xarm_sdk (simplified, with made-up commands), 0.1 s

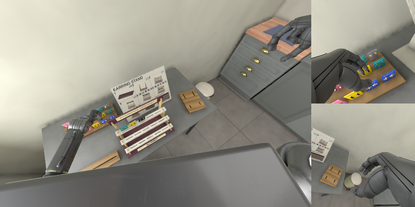R 360 -400 1371, 0 0 -100, 100 0 0, 36, tips 13 15 104, 20 63 105, 5 63 105, -9 34 56, -18 32 50. L 472 300 891, 14 -28 -95, -92 -40 -1, 19, tips 13 -23 104, 20 -55 105, 6 -55 105, -8 -34 55, -18 -33 50. Base. Camera 119 -10 1575, 51 -7 -86, -14 -99 0
right.set_servo_cartesian([359.8, -399.9, 1370.7, 179.8, -0.3, 90.2])
right.set_gripper_position(378)
right.move_thumb(12.7, 14.9, 104.1)
right.move_index(20.0, 63.4, 105.1)
right.move_middle(5.3, 63.4, 105.3)
right.move_ring(-8.7, 33.9, 55.7)
right.move_little(-17.9, 32.3, 49.6)
left.set_servo_cartesian([472.3, 300.4, 891.0, -179.1, -18.1, -66.9])
left.set_gripper_position(203)
left.move_thumb(12.7, -23.5, 104.4)
left.move_index(19.7, -55.1, 105.0)
left.move_middle(5.5, -55.4, 105.4)
left.move_ring(-8.0, -33.8, 55.0)
left.move_little(-18.2, -33.2, 49.6)
base.move(0.0, 0.0, 0.0)

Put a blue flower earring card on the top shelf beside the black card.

right.set_servo_cartesian([359.7, -400.1, 1370.7, 179.8, -0.3, 90.2])
right.set_gripper_position(379)
right.move_thumb(12.9, 14.3, 104.1)
right.move_index(20.0, 64.0, 105.1)
right.move_middle(5.2, 63.1, 105.2)
right.move_ring(-8.3, 33.6, 55.4)
right.move_little(-17.4, 32.3, 48.9)
left.set_servo_cartesian([472.0, 306.2, 864.5, -179.7, -18.0, -67.0])
left.set_gripper_position(206)
left.move_thumb(12.2, -23.3, 104.7)
left.move_middle(5.5, -55.6, 104.9)
left.move_little(-17.3, -32.4, 50.1)
